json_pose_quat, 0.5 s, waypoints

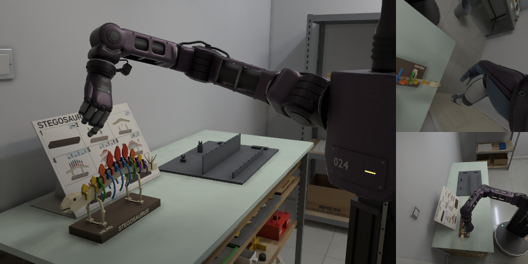R 492 -429 298, 40 -38 -83, 1 91 -41, 22, tips 13 15 105, 12 64 105, 5 36 62, -8 34 55, -18 33 50. Base. Camera 717 416 474, -51 -83 -22, -85 52 0
{"arm": {"position": [0.492, -0.429, 0.298], "rotation": [0.203, -0.039, 0.956, -0.207], "gripper": 0.022, "thumb": [0.013, 0.015, 0.105], "index": [0.012, 0.064, 0.105], "middle": [0.005, 0.036, 0.062], "ring": [-0.008, 0.034, 0.055], "little": [-0.018, 0.033, 0.050]}, "base": [0.000, 0.000, 0.000]}

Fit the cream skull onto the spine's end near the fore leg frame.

{"done": true}
